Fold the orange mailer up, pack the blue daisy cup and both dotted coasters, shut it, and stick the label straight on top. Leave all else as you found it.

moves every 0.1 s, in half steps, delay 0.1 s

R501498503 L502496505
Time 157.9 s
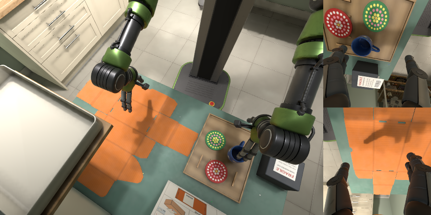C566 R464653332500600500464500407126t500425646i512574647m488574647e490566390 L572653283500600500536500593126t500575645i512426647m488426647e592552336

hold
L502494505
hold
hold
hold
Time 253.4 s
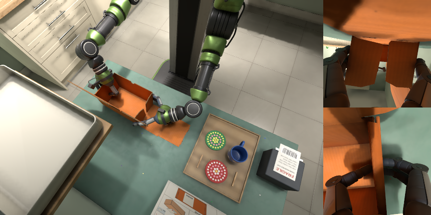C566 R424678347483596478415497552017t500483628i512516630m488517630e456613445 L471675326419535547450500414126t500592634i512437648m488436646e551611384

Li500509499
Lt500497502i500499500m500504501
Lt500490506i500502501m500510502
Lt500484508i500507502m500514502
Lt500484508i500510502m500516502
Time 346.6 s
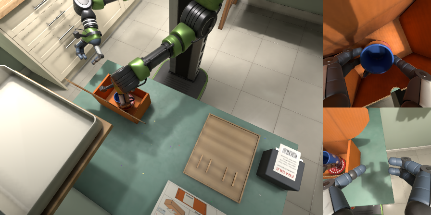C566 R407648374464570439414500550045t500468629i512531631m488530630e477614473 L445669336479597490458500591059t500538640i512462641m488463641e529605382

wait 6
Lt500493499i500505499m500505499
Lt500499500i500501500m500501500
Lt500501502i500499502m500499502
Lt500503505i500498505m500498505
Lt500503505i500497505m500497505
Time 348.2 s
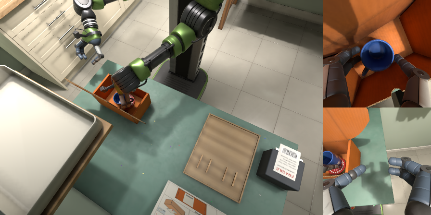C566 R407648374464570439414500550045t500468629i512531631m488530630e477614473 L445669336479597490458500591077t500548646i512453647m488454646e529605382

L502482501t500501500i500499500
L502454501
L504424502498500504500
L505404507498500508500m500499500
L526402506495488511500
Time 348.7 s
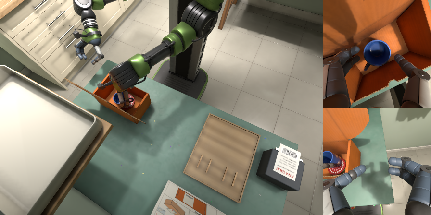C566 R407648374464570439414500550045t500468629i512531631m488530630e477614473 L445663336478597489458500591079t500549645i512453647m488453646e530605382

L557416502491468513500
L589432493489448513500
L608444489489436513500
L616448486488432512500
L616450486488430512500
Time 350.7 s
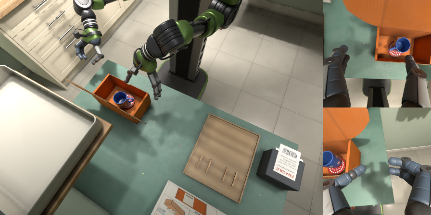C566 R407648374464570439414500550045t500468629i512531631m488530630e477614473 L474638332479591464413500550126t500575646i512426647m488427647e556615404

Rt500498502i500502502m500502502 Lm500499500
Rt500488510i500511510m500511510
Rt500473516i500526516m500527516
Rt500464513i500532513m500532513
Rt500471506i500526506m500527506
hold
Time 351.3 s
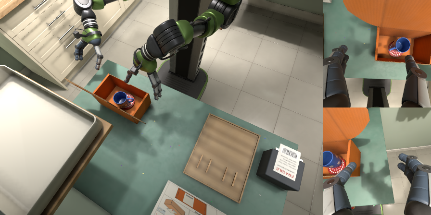C566 R407648374464570439414500550107t500436646i512561647m488561647e477614473 L474638332479591464413500550126t500575646i512426647m488426646e556615404

Rt500493499i500509499m500510499
Rm500505500
Rm500503500
R502500501
Ri500501500e500490500 L502500501e501490503
Re500478500 Le504480504
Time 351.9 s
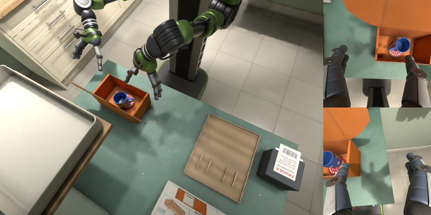C566 R407648374464570439414500550126t500425645i512573646m488574647e477614473 L474638332479591464413500550126t500575646i512426647m488426646e556615404

Re500470500 Le505470507
R501498503e500470500 L501498503e505472507
Re500480500 Le503480504
hold
hold
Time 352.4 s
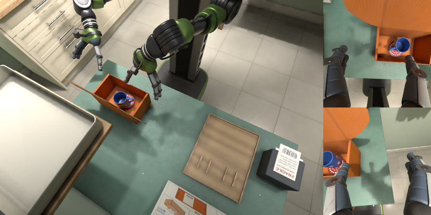C566 R407648374464570439414500550126t500425645i512574646m488574647e477609473 L474638332479591464413500550126t500575646i512426647m488426646e557610405

hold
R500492491502494501500t500505500i500495500m500496500 L500496491497506501500t500496500i500504500m500505500
R499486479501488503500t500513500i500487500m500488500 L500492482495512502500t500488500i500512500m500512500
R498482472503482504500i500488500m500488500 L497490474492518503500i500512500m500512500
R497480470503480504500t500511500i500489500m500489500 L497490474492520503500t500490500i500511500m500511500
R497480470503480504500t500512500i500489500m500489500 L495490473492520503500t500490500i500511500m500511500
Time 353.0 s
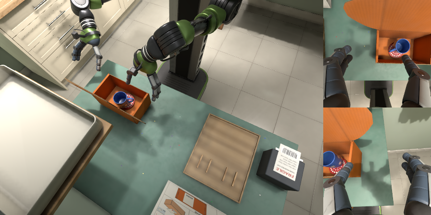C566 R406647371467570437411499546110t500436646i512563647m488563647e474609471 L474637329476590463416500555112t500565646i512437647m488437647e556609404

R497480470503480504500t500512500i500488500m500489500 L497490474494520504500t500489500i500511500m500511500
R497480470503480504500t500512500i500489500m500489500 L497490474494520504500t500490500i500511500m500511500
R497480470504480502500t500512500i500488500m500489500 L497490474493520505500t500490500i500511500m500511500
R497480470504480502500t500512500i500488500m500489500 L497488474491520504500t500490500i500511500m500512500
R497480470503480504500t500512500i500488500m500489500 L497490474492520503500t500490500i500512500m500512500
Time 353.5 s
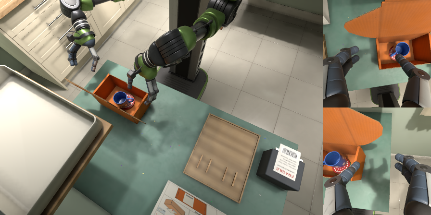C566 R406643364475571434405495532077t500453646i512547647m488547647e466610464 L472635323468587462426501567081t500550646i512453647m488453647e553609399

R497480470503480504500t500512500i500488500m500489500 L497490474492518503500t500489500i500512500m500512500
R497480470503482504500t500505500i500495500m500489500 L497490474494518504500t500489500i500510500m500510500
R497480470503482504500t500505500i500495500m500495500 L499490475494520504500t500490500i500505500m500505500
R499480470501480503500t500502500i500499500m500499500 L498488472492520503500i500504500m500504500
R499480470501480503500t500508498i500494499m500496499 L497490474492520503500t500496499i500504499m500504499
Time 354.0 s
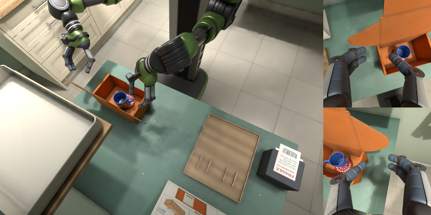C566 R405639357482572433402493518049t500467646i512533647m488532647e459610457 L471633317460584463436503577049t500534646i512468647m488468647e551608394

R497480470504480502500t500501500i500498500m500498500 L497490474492520503500i500502500m500502500
R497480470503482504500m500498500 L497490474494520504500
R497480470503480504500 L497490474494520504500t500501500m500499500
R497480470503480504500 L498490472494518504500t500501500
R497480470503480504500 L498490472492518503500
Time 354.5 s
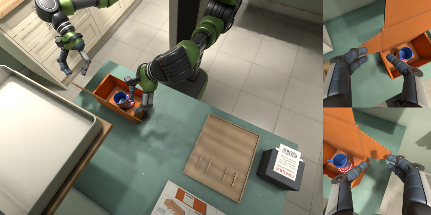C566 R404635350491573432401490503044t500470646i512530647m488530647e451608449 L470631311453581465448506585043t500530645i512470647m488470647e548606388

R497480470503482504500 L497490474492520503500
R497480470504480502500 L497490474492520503500
R497480470504480502500 L497488474492520503500
R497480470503480504500 L497490474494520504500
R499480470503482504500 L497490474494520504500
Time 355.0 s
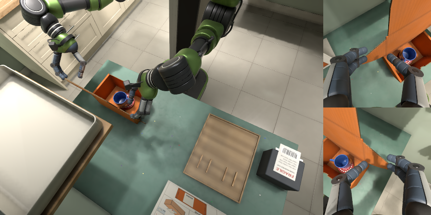C566 R403631343499574433401488488044t500469646i512530647m488530647e444605441 L469630305446578468461510591044t500531645i512470647m488470646e546604381

R498484472503482504500 L497494474494518504500
R499502479505488503500 L500510482495512497500
R500528491509492504500 L500530491497506492500
R501544498513498506500 L500546500502502487500
R502548501513500506500 L499548502503500486500
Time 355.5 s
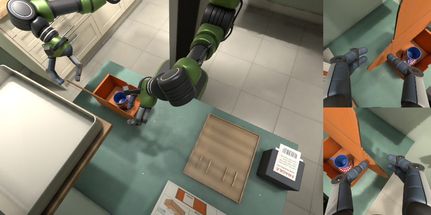C566 R403631338505577436404487477044t500469646i512530647m488530647e439602434 L468631300442577472472514595044t500531645i512470647m488470646e544602375

R502534501 L501534503
hold
R502502501502500501500 L501504503
hold
hold
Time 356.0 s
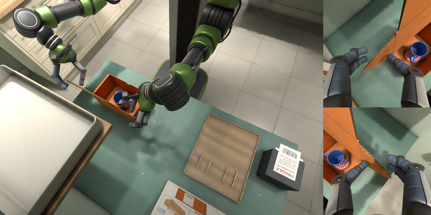C566 R403637338503580441404486476044t500469646i512530647m488530647e439602433 L468638301447580473473514595044t500531645i512470647m488470646e543601375

hold
hold
R504498506t500505500i500495500m500495500 L504498506t500495500i500506500m500505500
R506498510 L506496510
R509496513t500506500i500495500m500495500 L506496514t500495500i500506500m500505500
R511496514501500498500t500506500i500495500m500495500 L506496514t500495500i500506500m500505500
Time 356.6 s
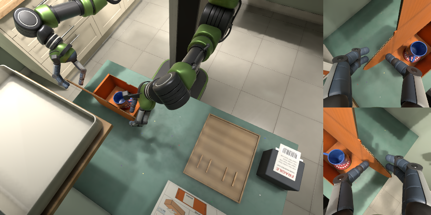C566 R403637339503581441404486476036t500473646i512526647m488526647e439602433 L468637301447580472473515595036t500527645i512475647m488474646e543601376

R511496514t500506500i500495500m500495500 L505496516502500501500t500495500i500506500m500505500
R510496512t500506500i500495500m500494500 L506496514t500495500i500506500m500505500
R511496510t500506500i500495500m500494500 L505496513t500495500i500506500m500505500
R511496510t500506500i500495500m500494500 L505498513t500495500i500506500m500505500
R513498511t500506500i500495500m500500499 L504496515t500495500i500506500m500501500
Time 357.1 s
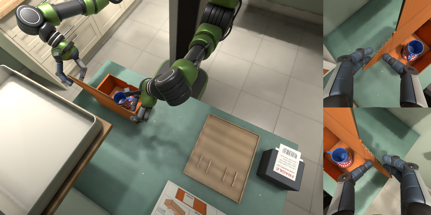C566 R405637341503581441404486476020t500482646i512520647m488520647e441603435 L469637304447580473472514595022t500520645i512483647m488480647e544602378

R513498511501500498500t500506500i500495500 L503496517503500499500t500495500i500506500m500499500
R513496509t500506500i500495500 L501496516t500495500i500506500
R512496508501502498500t500506500i500494500 L501498516t500495500i500506499
R512496508t500506500i500494500 L500498513502498501500t500495500i500506499
R512498508t500501500i500494500m500499500 L500498513t500495500i500505500
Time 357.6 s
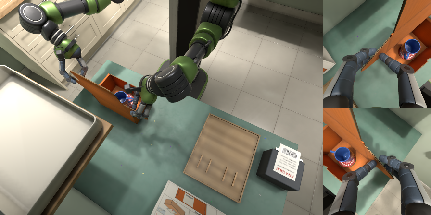C566 R407636342504581442404487476009t500491646i512512647m488522647e442604436 L469637307448581474472513595010t500512645i512492647m488478647e544603379

R513496506499502497500i500494500m500499500 L501496512t500495500
R515498505499504497500t500502499i500499500m500499500 L500498513502496501500t500499500i500501500
R521498506502516496500t500509496i500496497m500494498 L496498521504484500500t500495497i500506497m500507498
R528498507502530496500t500515493i500491495m500489496 L490498529504470500500t500490494i500511494m500512496
R531496504503542495500t500516492i500487494m500485495 L488496530504458500500t500486492i500514492m500516494
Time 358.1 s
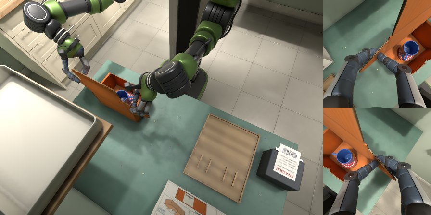C566 R410636343502582442402489481003t500495645i512509647m488523647e445605438 L469636310449582473467511594003t500507644i512494647m488479647e545604382

R531496504503548495500t500513493i500485493m500485495 L486496529504452500500t500489494i500515492m500513495
R530496499503550495500t500510495i500483492 L486496524506450501500t500491496i500516492m500511497
R529498496503552495500m500489497 L482498522506448501500i500517492m500509498
R528498494503552495500i500481491m500492498 L480498522506448501500i500518491m500507498
R530498495501552494500 L479498521506448501500m500505499
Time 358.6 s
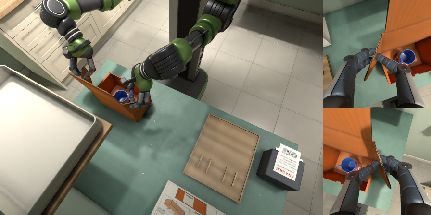C566 R415636344485583447402493517000t500499643i512511647m488516645e452608446 L467636314462583460436508576000t500504643i512492647m488486645e548607391

R531496491501552494500 L476496522507450504500
R532496489502550492500i500479490m500495498 L473498522509450504500i500520490m500504499
R532496485501550489500 L471498519509450504500
R530498484501548489500 L470498516509452504500
R523498485499534493500i500480491m500498500 L477498511507466504500m500501500
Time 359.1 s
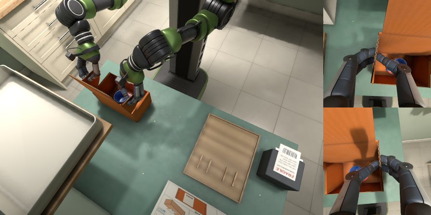C566 R420636342472586457415498553000t500498644i512513648m488514644e458609450 L462636318478586454412503547000t500505643i512491647m488488645e548608396

Ri500481492 L485500508i500520491
hold
Rt500509495i500478490
hold
hold
